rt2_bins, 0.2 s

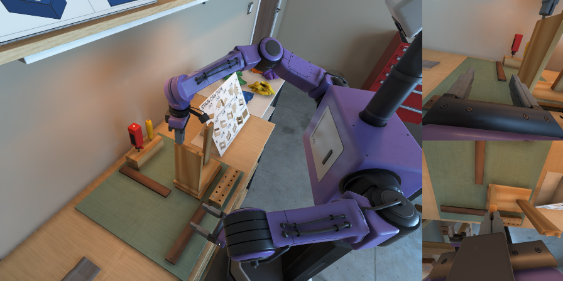R 587 -24 302, 1 0 -100, -2 -100 0, 6. L 465 166 128, 95 -32 0, -32 -95 0, 72. Base. Camera 425 537 874, 6 -71 -70, -98 -17 9

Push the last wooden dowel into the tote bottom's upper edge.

0 127 128 129 128 128 128 211 128 128 128 128 128 128 61 128 128 128
